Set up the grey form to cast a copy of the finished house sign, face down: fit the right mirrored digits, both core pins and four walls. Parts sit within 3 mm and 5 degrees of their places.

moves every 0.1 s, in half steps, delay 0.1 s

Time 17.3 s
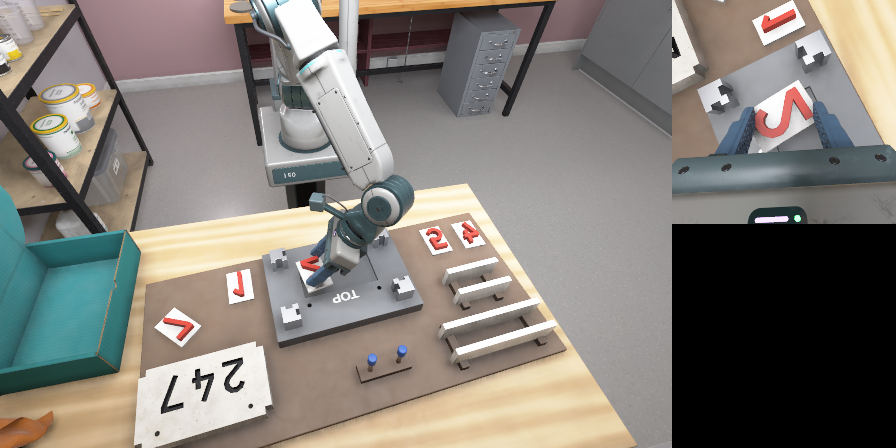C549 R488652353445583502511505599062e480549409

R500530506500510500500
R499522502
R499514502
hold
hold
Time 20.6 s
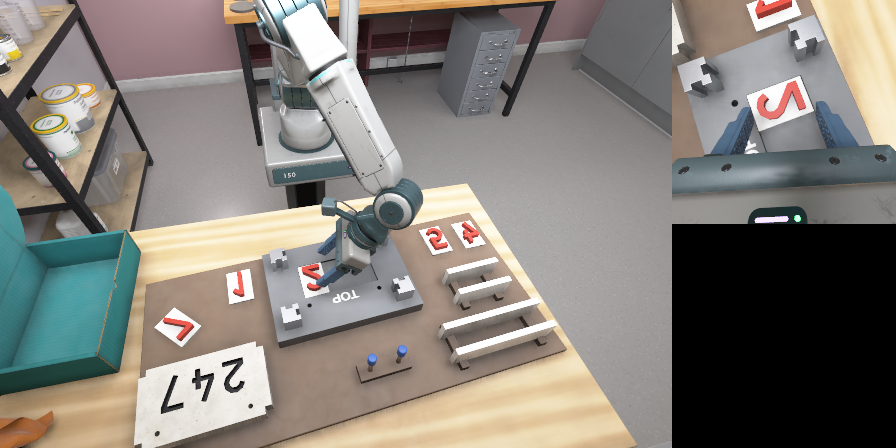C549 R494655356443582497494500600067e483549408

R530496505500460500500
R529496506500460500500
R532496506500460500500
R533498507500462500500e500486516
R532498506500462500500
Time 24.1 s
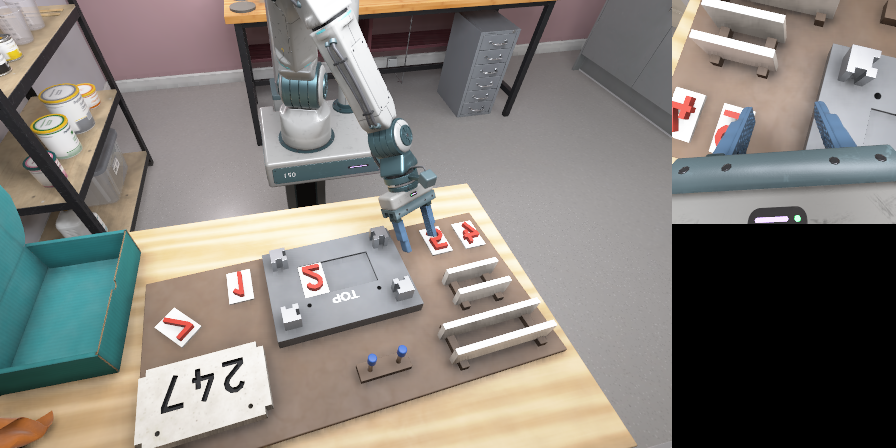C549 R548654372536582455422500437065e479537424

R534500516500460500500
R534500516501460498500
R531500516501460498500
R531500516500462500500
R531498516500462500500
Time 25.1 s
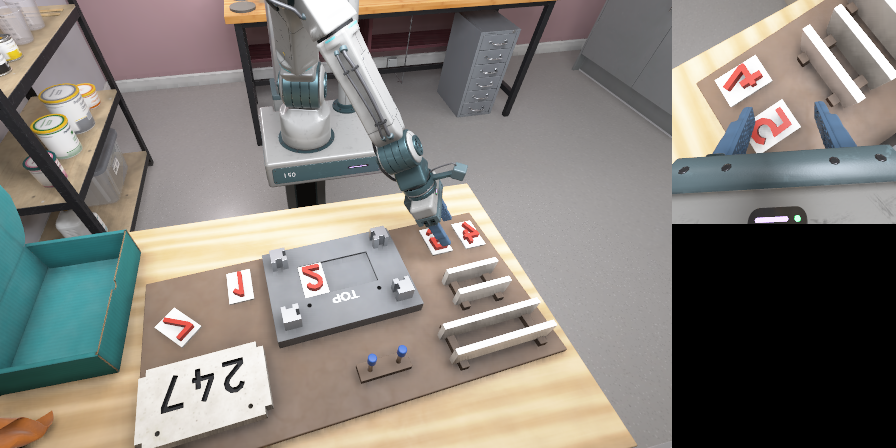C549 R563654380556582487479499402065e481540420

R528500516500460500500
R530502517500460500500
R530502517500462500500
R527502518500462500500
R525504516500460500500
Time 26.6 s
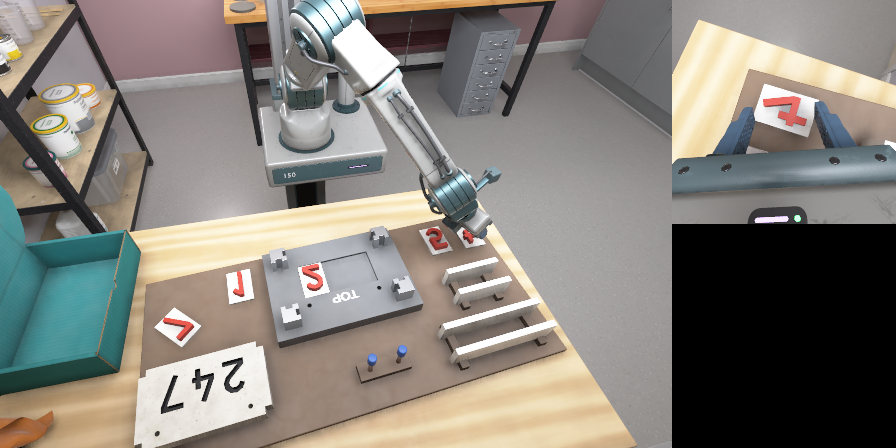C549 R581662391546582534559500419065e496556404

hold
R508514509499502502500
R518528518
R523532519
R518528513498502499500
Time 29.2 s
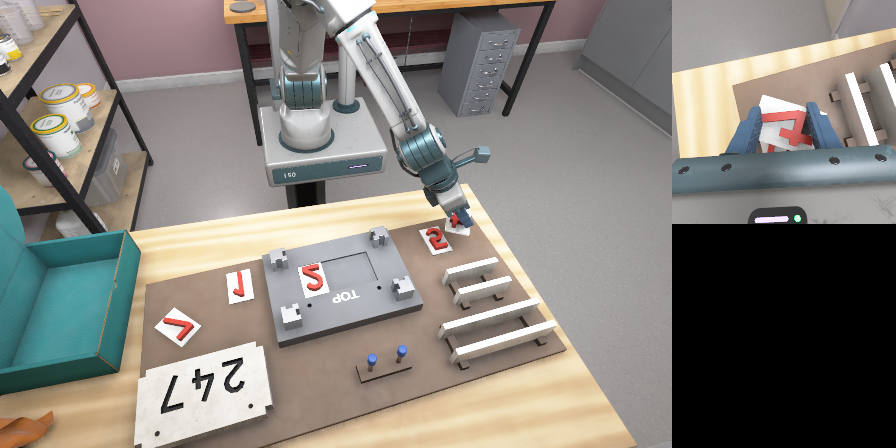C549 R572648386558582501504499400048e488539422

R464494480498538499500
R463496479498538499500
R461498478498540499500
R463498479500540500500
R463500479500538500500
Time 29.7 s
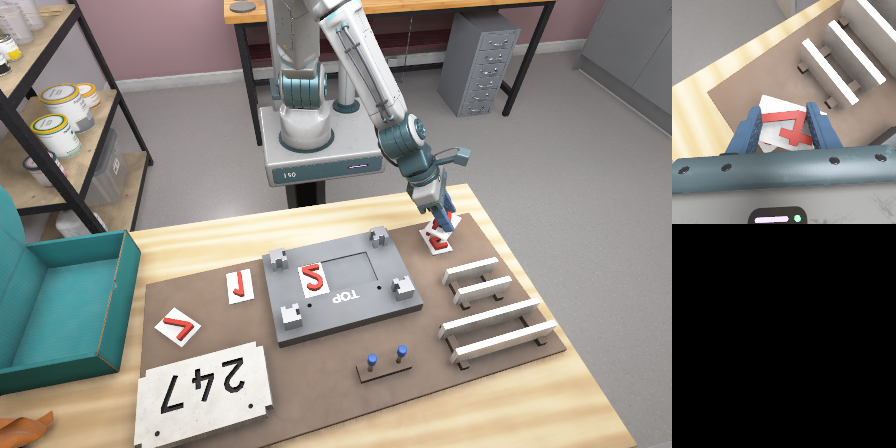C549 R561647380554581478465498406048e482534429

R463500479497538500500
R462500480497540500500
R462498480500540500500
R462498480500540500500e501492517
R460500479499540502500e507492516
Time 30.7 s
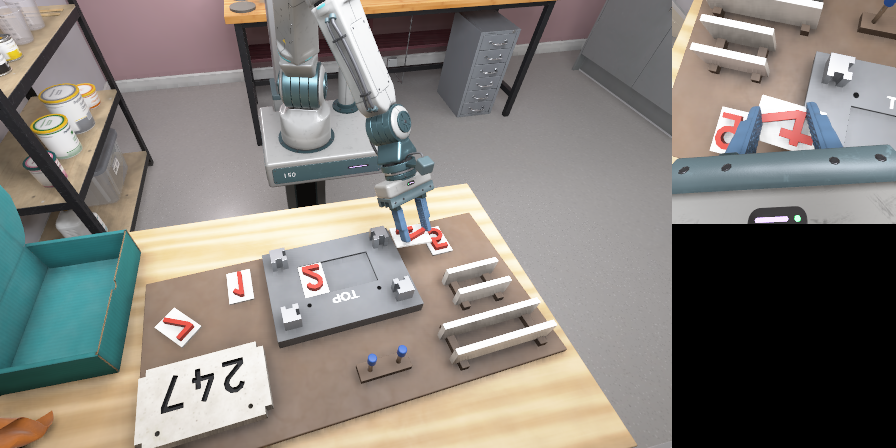C549 R542647370528581448414497449048e481531435

R457500482500540503500
R459500483502540501500
R459500483502538501500
R459500483502538501500
R459500483502538501500
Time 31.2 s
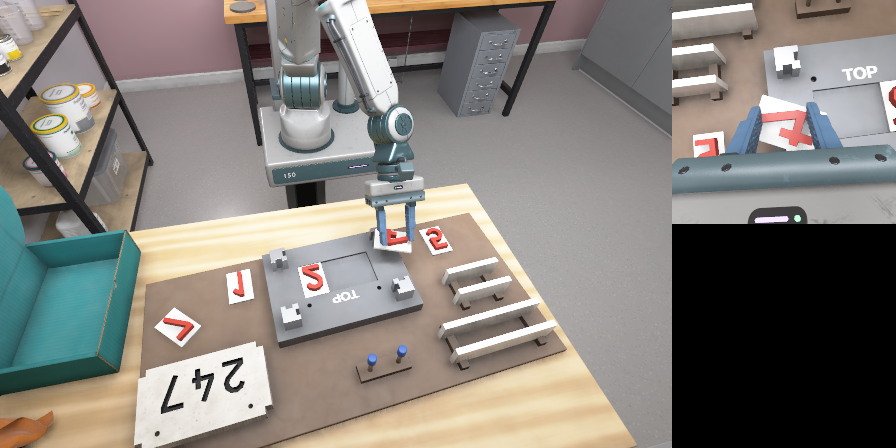C549 R531647366508581442402497482048e483531436

R458500485502540501500
R458500485502540501500
R458500485502540501500
R459500486502540501500
R458500488500538500500
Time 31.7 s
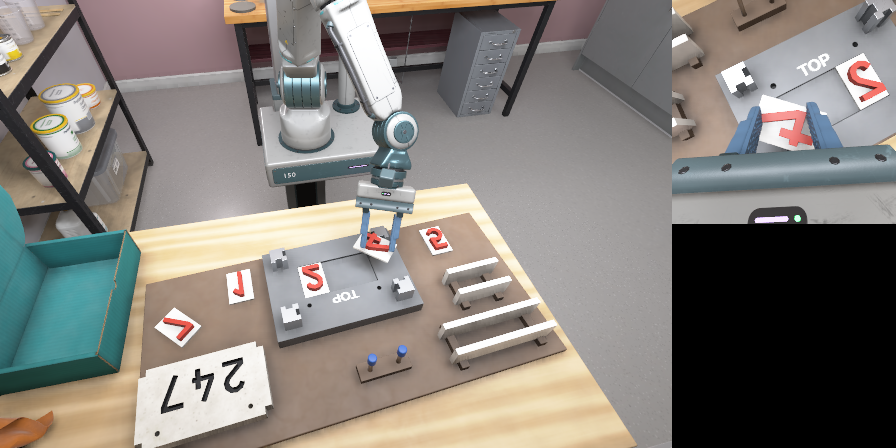C549 R519647362485582446402496521048e484533432

R459498486500538500500
R459500486502540501500
R459502486502540501500
R459506489502538501500
R459506489500538500500
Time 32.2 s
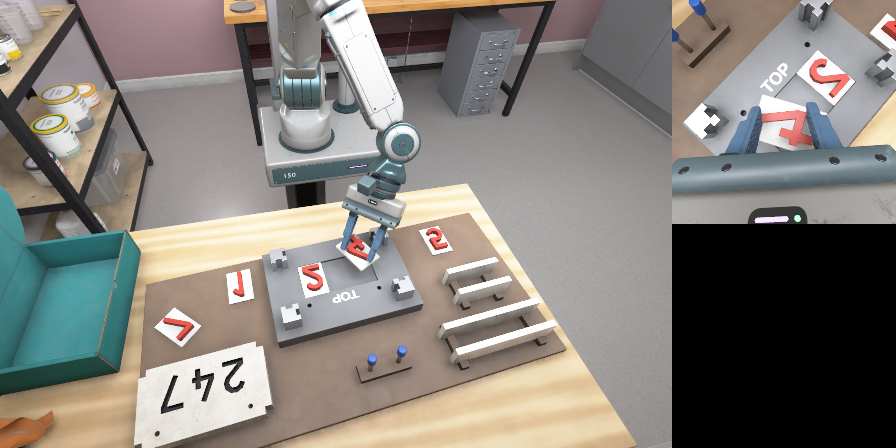C549 R508648358467583455416495553048e485535428

R459510489500540500500e493518468
R462514489502540501500
R465524491502536501500
R472530492500530500500
R483534496500518500500
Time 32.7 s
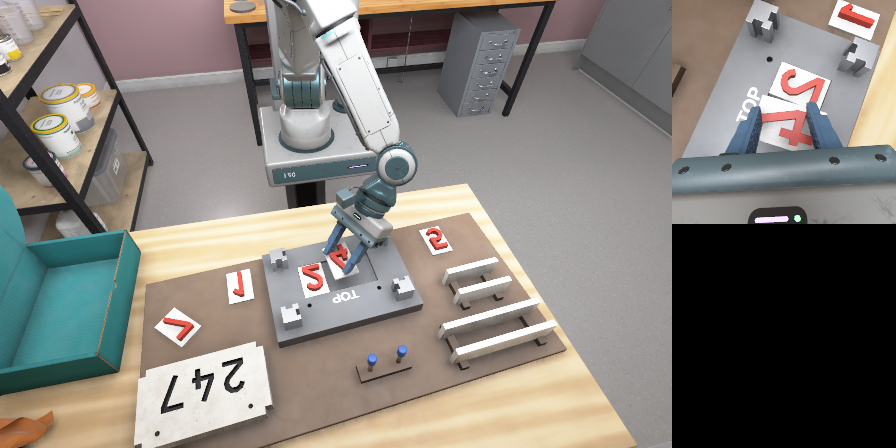C549 R500652356454583468436494576048e484539421

R491534498500508500500
R500526500
R502514501
hold
hold
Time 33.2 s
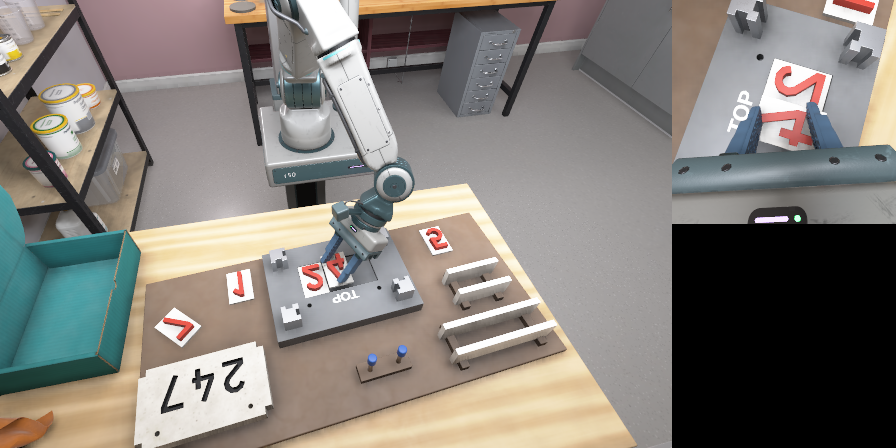C549 R498658356453583470440495580048e485544415

hold
R500502500501500498500
R500506500
R501510498
R501512498
R501510498
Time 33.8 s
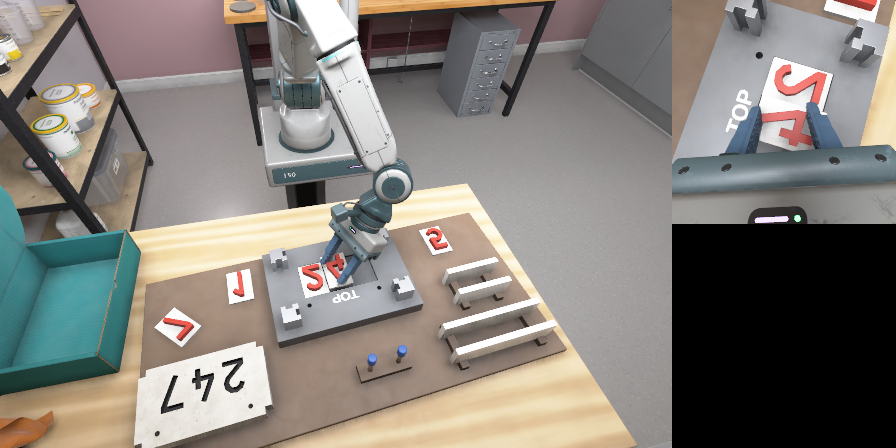C549 R498660356453583471440495580048e485544414

R501506498
R500504497498500499500
R500504497494500498500
R500504500490500497500
R500504500491498498500
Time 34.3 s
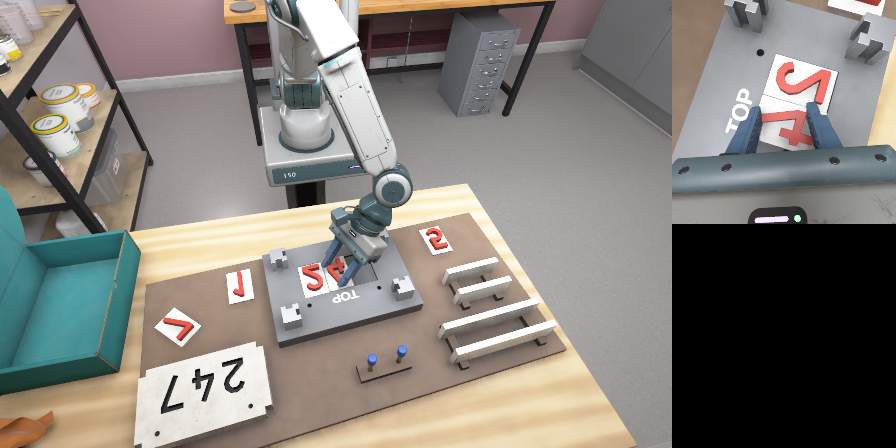C549 R498661355454583469440497580048e486545414

R499504502496498499500
R497504500
hold
hold
R498502499500500500510
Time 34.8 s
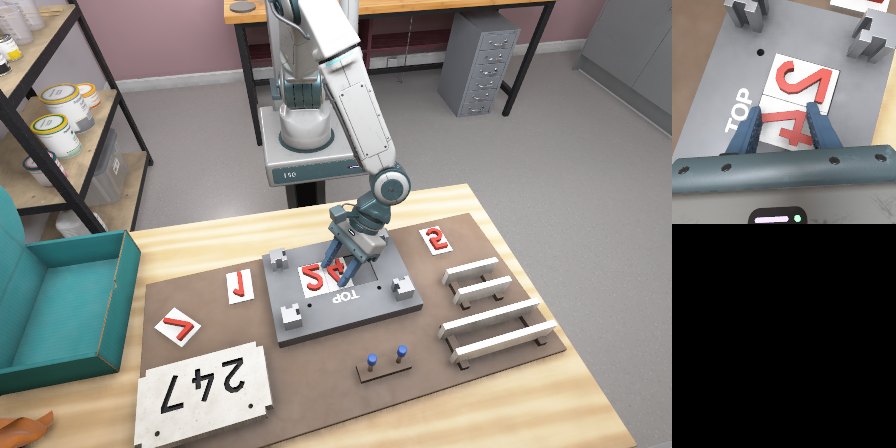C549 R498662355455582466440500580048e486544414

R498502499498500499506
hold
hold
R500490503
R505468504
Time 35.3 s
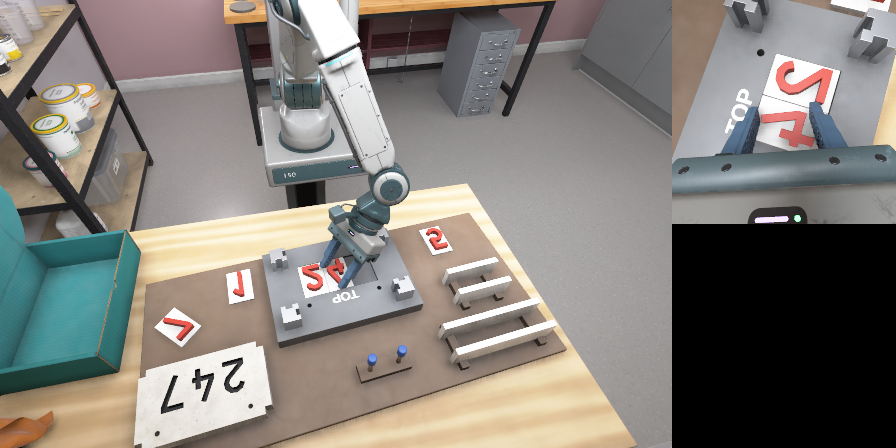C549 R498662355455582465440501580054e486544414

R493446502500498500500
R464436493500494500500
R432446484502490501500
R409464477502488501500
R398482471500486500522
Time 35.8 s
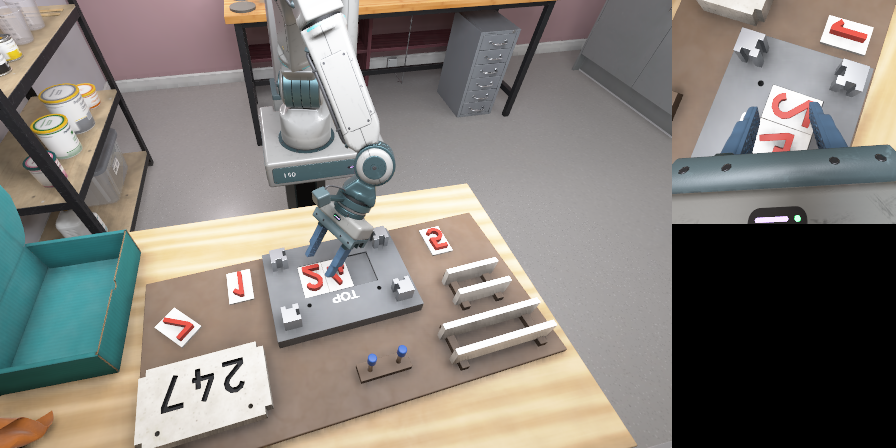C549 R487649353457582463435500576054e479536425

R394494470500486500500
R393498469500484500500
R394498470499484502500e451500508
R394498470499486502500e451502505
R393500469500486500500
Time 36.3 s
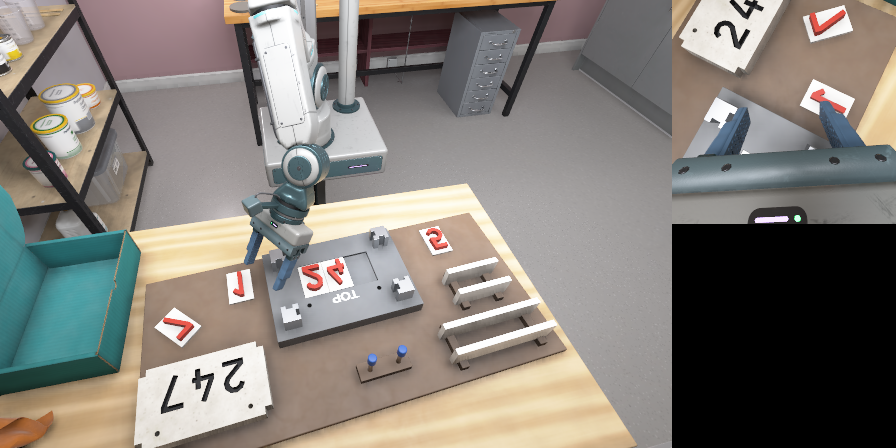C549 R462648346462582458426500567076e470535428

R394500467500484500500
R394500470500484500500
R396504471497486500500
R397514470497486500500
R410530473500486500500
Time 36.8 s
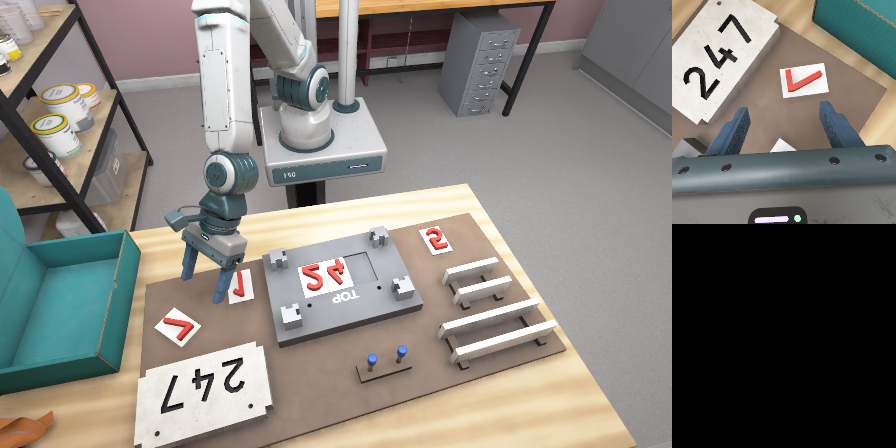C549 R434649338468582453418500557076e457537428

R432550481500490500500
R461558488500494500500
R487552494
R497534497
R499514502
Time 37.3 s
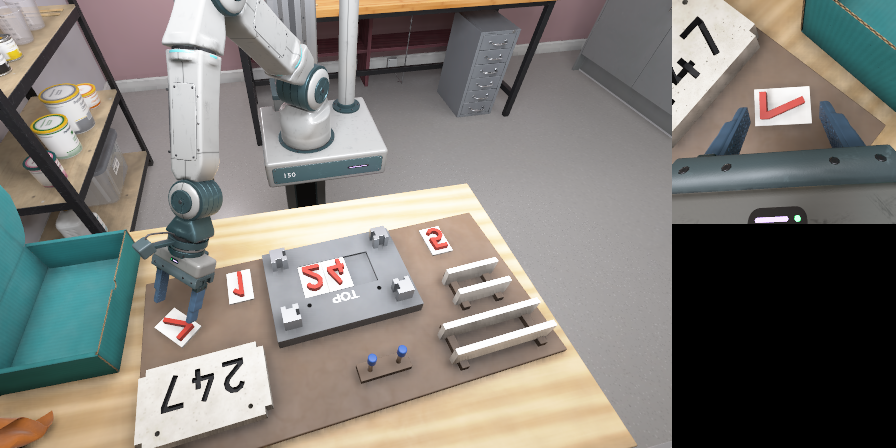C549 R422662334471582451414500551076e448546419

R500502500
hold
hold
R498514487500502500500
R492530475499504502500
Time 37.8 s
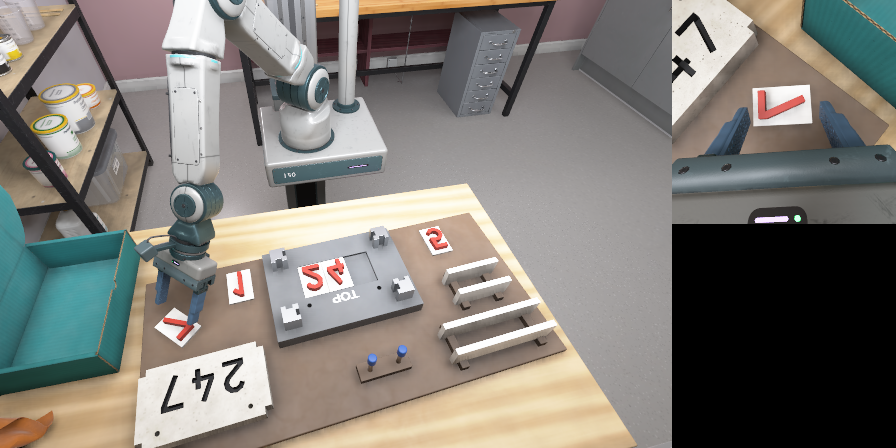C549 R421663333470582451414500552076e448547418

R489536472
R490528481
R495514490
hold
hold
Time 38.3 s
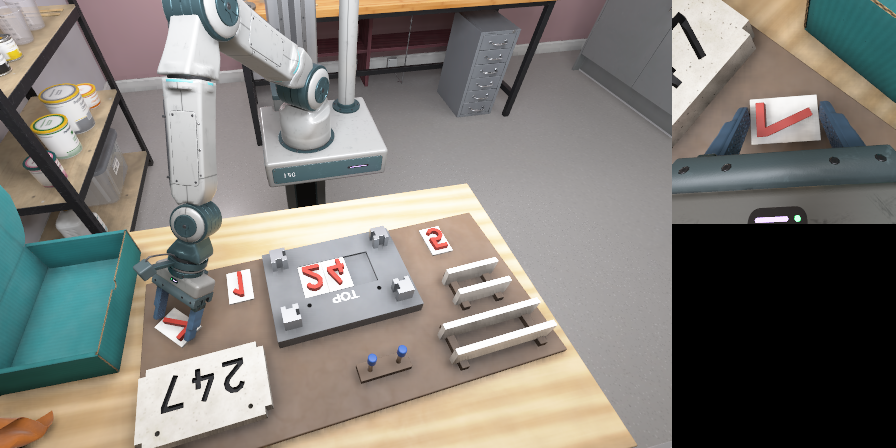C549 R420669329469582451415500553076e445553413

hold
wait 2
R500498500500500500460
R500498500500500500460
R500500500500500500460
R500500500500500500490
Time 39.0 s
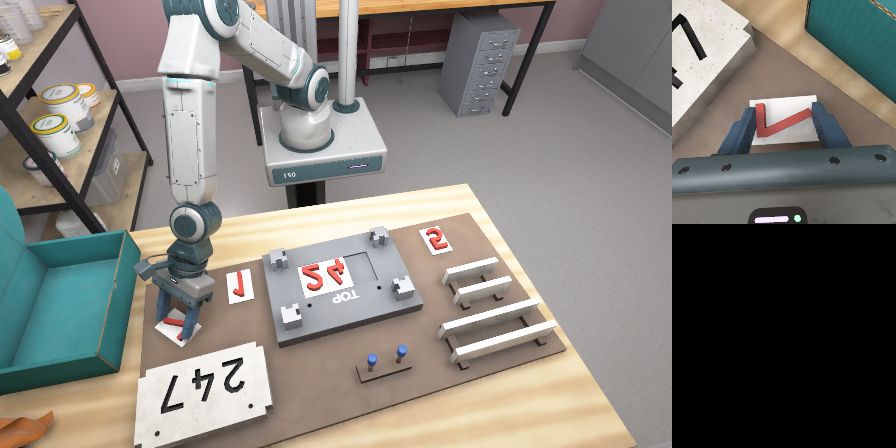C549 R420668329469582451415500553059e446553413

R500488500500500500490
R500466500500500500490e509482518
R507440504500502500500
R519420508500508500500
R542420515499512502500
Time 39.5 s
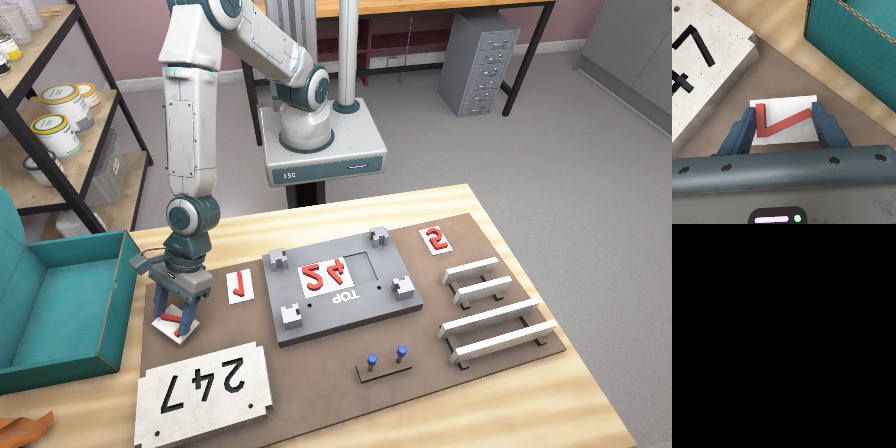C549 R420660329469582451416500554059e449547419

R569436524500516503500
R588456530500520503500
R596474532500522503500
R598488533500524503500
R599494535500524503500
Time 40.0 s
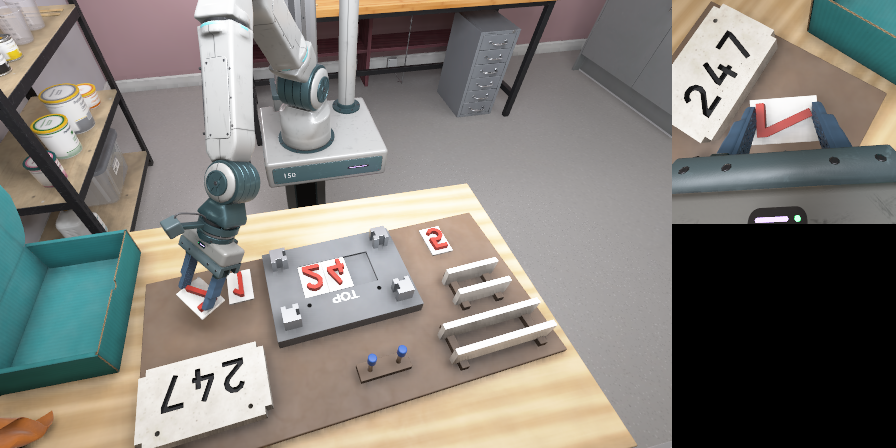C549 R440647336460580457426499567059e463538425

R601498536499524504500
R601500536499522504500
R599500535500522503500e542502488
R599500535500522503500e539506486
R599500535500524503500
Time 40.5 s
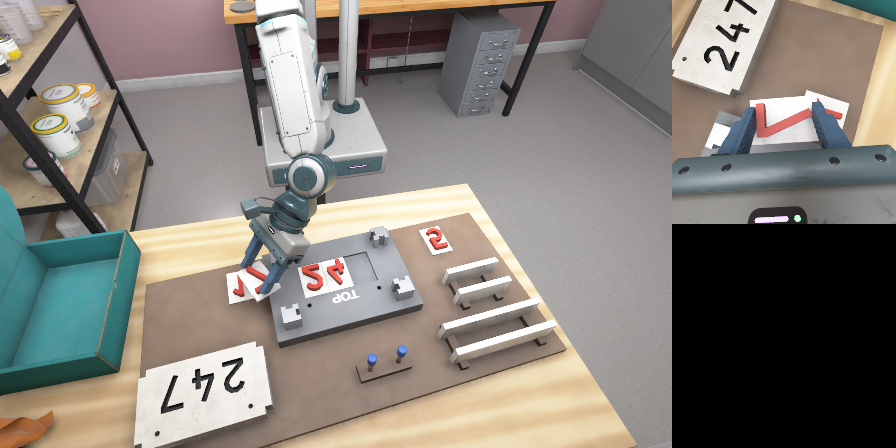C549 R464646344450579465440498580059e474537424

R601500536500524503500
R601500536500522503500
R601500536502522504500
R601502536502524504500
R601508536500524503500
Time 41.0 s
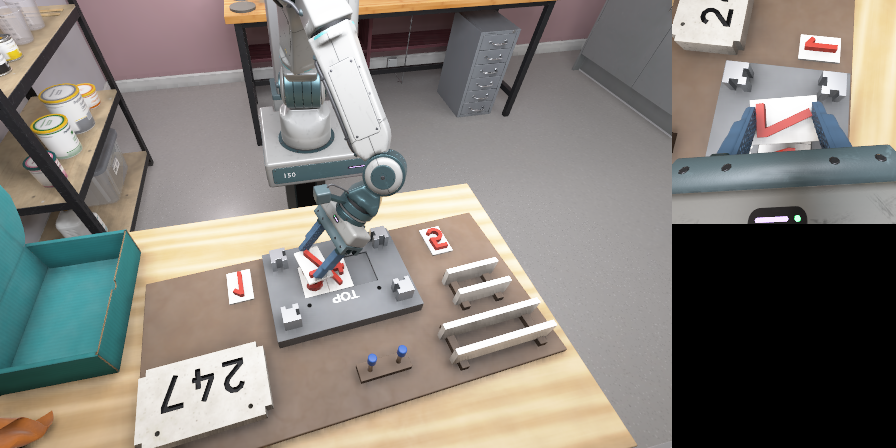C549 R490646354442577476457496590059e486540419

R589520531500520503500
R570536526502516501500
R547544516502512501500
R520542507
R506530502
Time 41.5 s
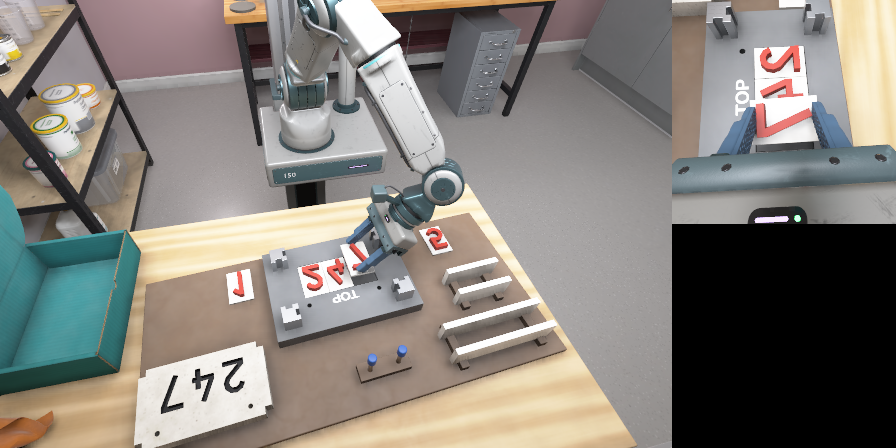C549 R511653361436576487473494596059e499549412

R499518502e496510489
R500508500
hold
hold
hold
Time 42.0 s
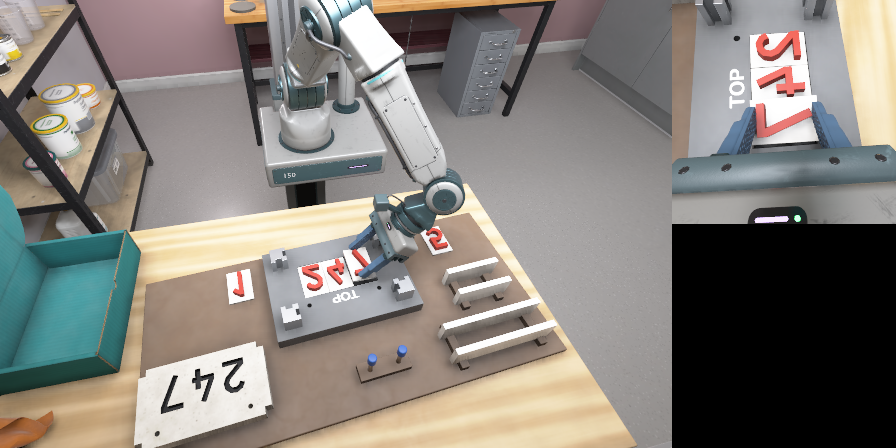C549 R511657362436576487474494596059e500552409

R500502500
R499506502
R500510503
R502510501
R503510500
R504506498498498499500
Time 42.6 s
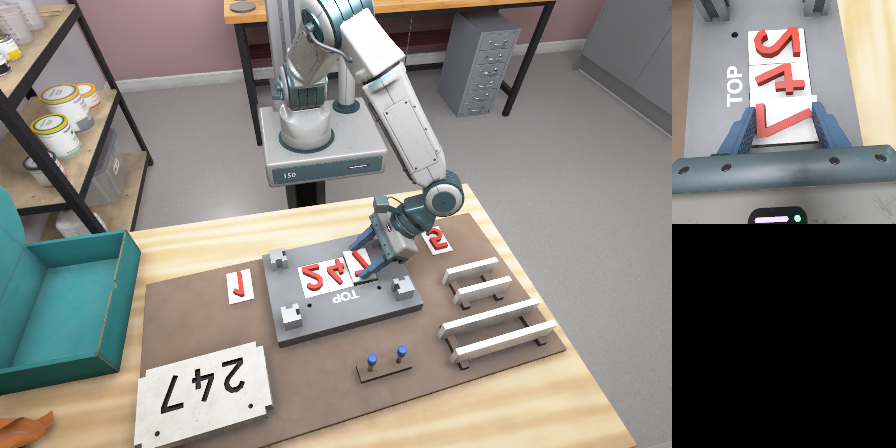C549 R512659362436576487474494596059e500552409

R504504498498498496500
R501506498496500489500
R498508499494500482500
R499508502495500485500
R499506502
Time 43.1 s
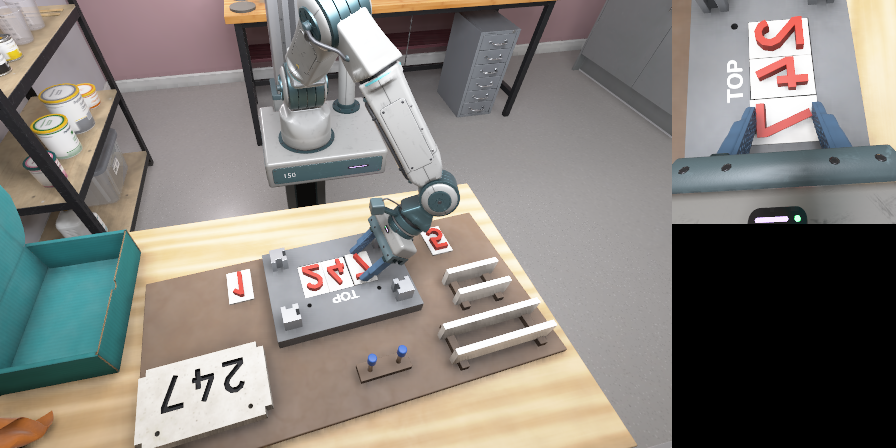C549 R512661361442580485473499596059e498551409

R500504500
hold
hold
R500502500500500500510
R500502500500500500506
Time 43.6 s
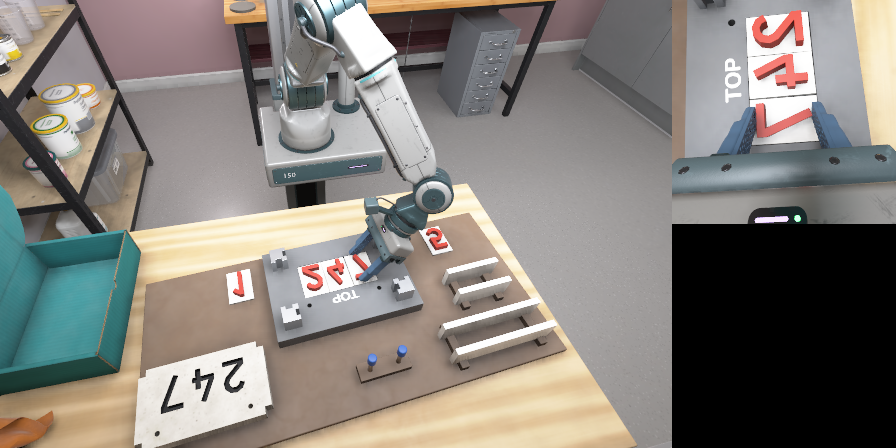C549 R512662362444582484473501596060e497551410

hold
hold
R500492500
R504472501500498500500
R508452497500492500500
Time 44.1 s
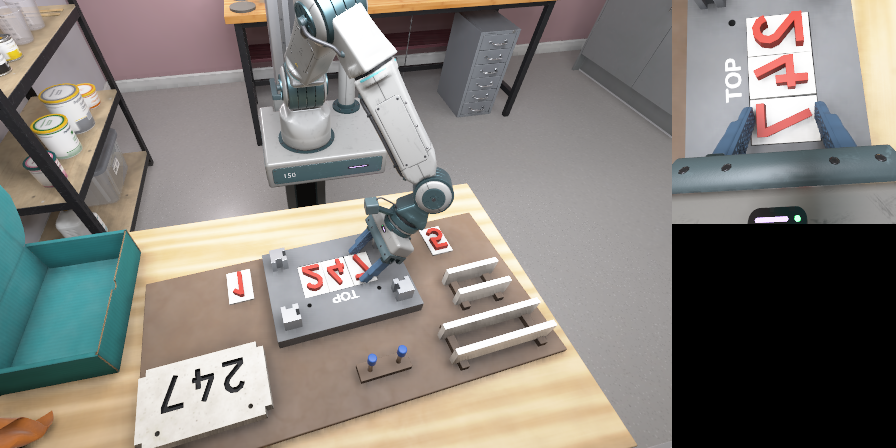C549 R512661362444582484473500596065e497550410

R510440485500482500500
R509442468499472502500
R505456457499464502500
R503472450497462503467
R503482447497462503500
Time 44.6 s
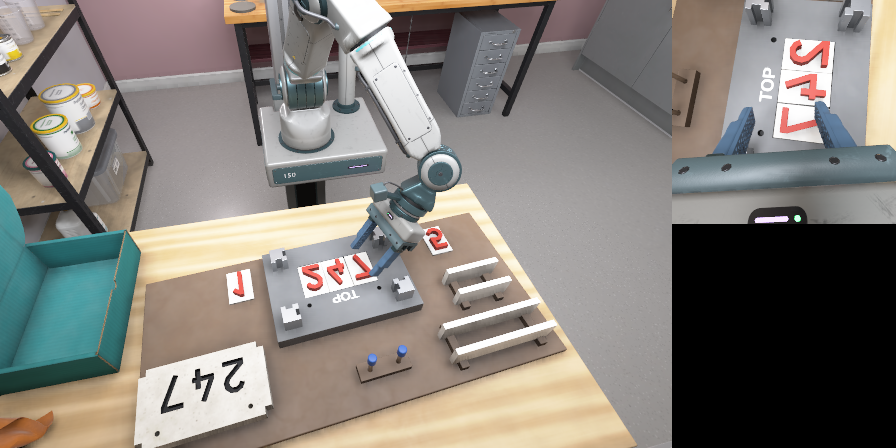C549 R514648355449581471452501588064e494544416

R503488447499464502500
R502492449499464502500
R502494449499462502500
R502496449497462503500
R502496449497462503500
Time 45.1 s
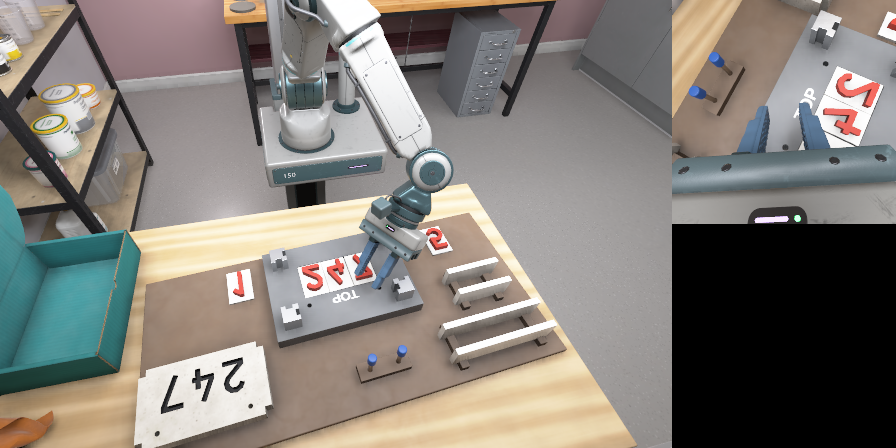C549 R515646341460580455426500567032e491543416

R502498449497462500500
R502498449497462500500e472504489
R503500450497462500500
R503502450497462500500
R505502451497462500500
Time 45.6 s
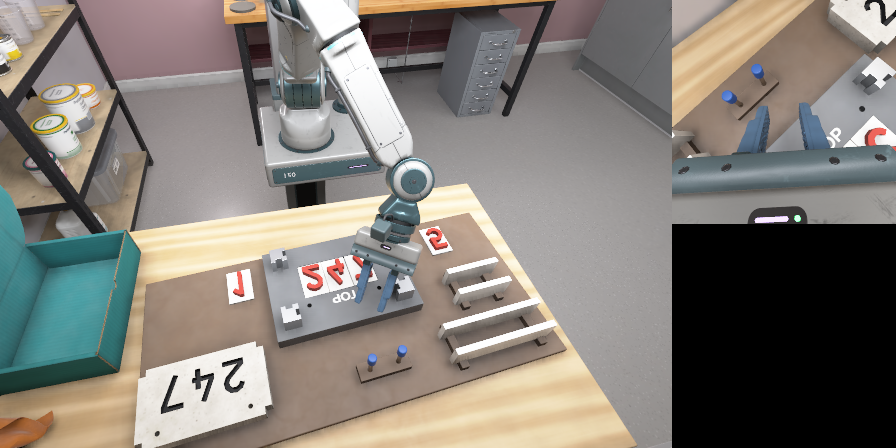C549 R515646326478578441406500535032e484545414

R503504453497464500500
R502508457497468500500
R501512464497472500500
R501516477498482499500
R500518487500490500500
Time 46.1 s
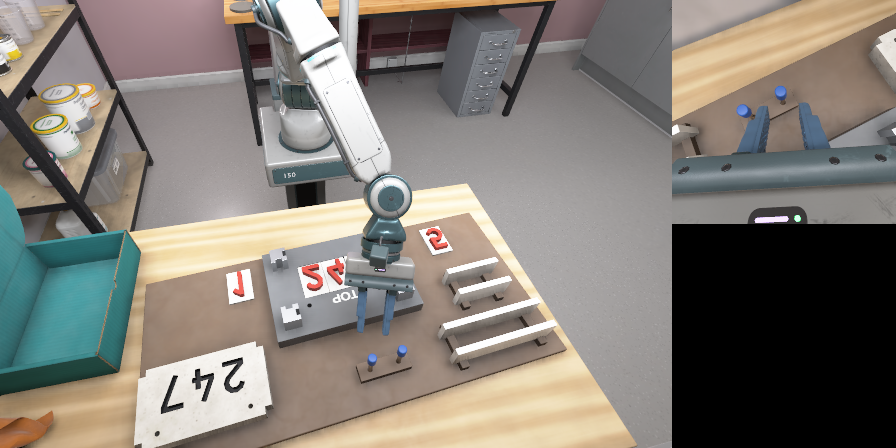C549 R516648316494577436400500510032e480548410

R501512496
hold
hold
hold
R499512489
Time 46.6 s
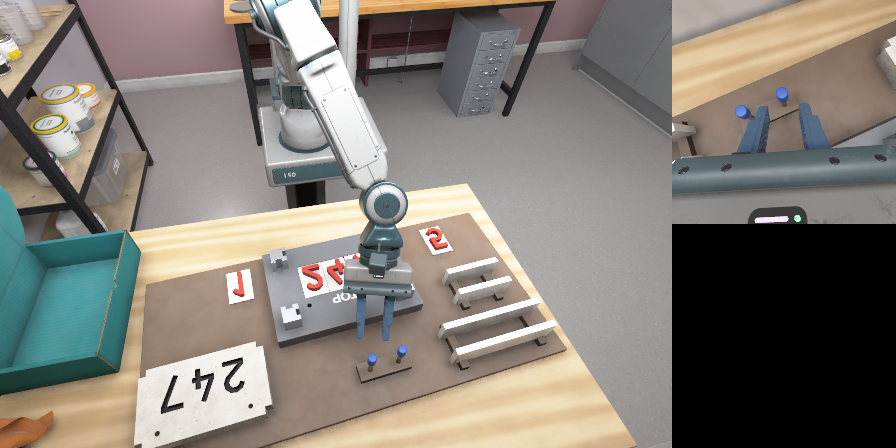C549 R516650316495577436400500508032e480549409

R501522477498500499500
R499532470
R498532469
R498528475
R499520483
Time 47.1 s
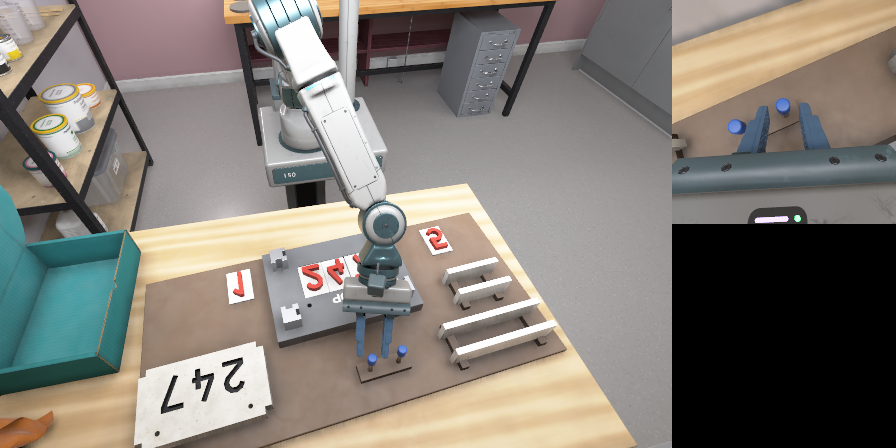C549 R516657309495577436400501508032e480555402

R499510492
hold
hold
hold
R500498500500500500468
hold
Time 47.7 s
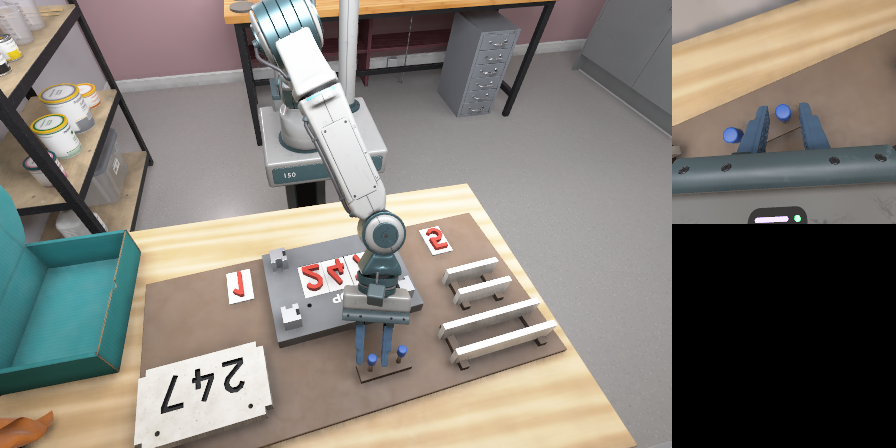C549 R516658308495577436400501508032e480556401

R500500500
hold
R500488500
R500464500
R487444512
